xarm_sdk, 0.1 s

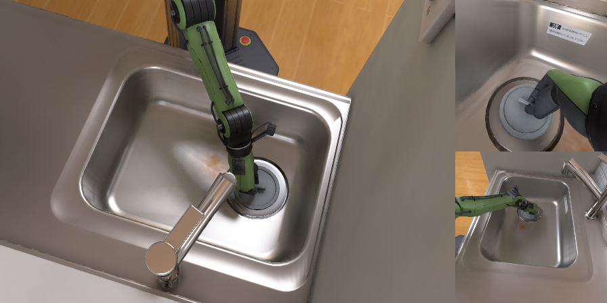R 608 -217 9, 14 33 -93, 78 -61 -10, 0, tips 15 37 124, 17 56 125, 7 45 62, -10 43 56. Camera 859 -511 1134, -31 23 -92, 47 88 6
arm.set_servo_cartesian([607.6, -217.0, 8.7, -174.0, -20.3, 49.8])
arm.set_gripper_position(0)
arm.move_thumb(15.4, 37.1, 123.6)
arm.move_index(16.5, 55.6, 124.6)
arm.move_middle(6.6, 45.0, 62.5)
arm.move_ring(-10.1, 42.9, 55.5)

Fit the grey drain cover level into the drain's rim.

arm.set_servo_cartesian([607.2, -217.1, 6.9, -173.8, -20.2, 49.8])
arm.move_thumb(15.4, 35.9, 123.6)
arm.move_index(16.4, 56.5, 124.6)
arm.move_middle(6.5, 45.0, 62.4)
arm.move_ring(-10.1, 43.0, 55.4)
